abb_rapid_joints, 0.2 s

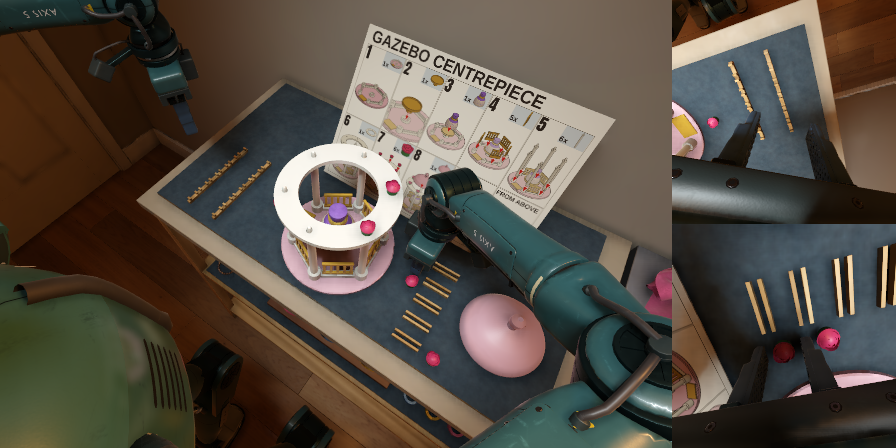R joints 96 30 -119 85 -82 64 141, 512 -170 28, 0 0 -100, -100 0 0, 37. L joints 107 63 -103 107 -82 90 13, 436 305 180, 0 0 -100, 50 87 0, 51. Torso joints 371. Base. Camera 168 -213 647, 43 30 -85, 57 -82 0
T_ROB_R: MoveAbsJ [95.5,30.2,-119.1,84.7,-82.2,64.1,141.4], vmax, fine, tool0;
T_ROB_R: g_MoveTo 36.7;
T_ROB_L: MoveAbsJ [106.9,62.7,-103.5,106.7,-82.0,89.5,13.3], vmax, fine, tool0;
T_ROB_L: g_MoveTo 50.6;
Set_torso [371.3];
Set_base [0.0,0.0,0.0];

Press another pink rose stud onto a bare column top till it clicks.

T_ROB_R: MoveAbsJ [96.0,29.9,-120.3,84.6,-81.6,63.2,141.4], vmax, fine, tool0;
T_ROB_L: MoveAbsJ [107.1,62.7,-103.4,106.6,-81.9,89.7,13.3], vmax, fine, tool0;
Set_torso [369.8];
Set_base [-0.1,0.0,0.0];
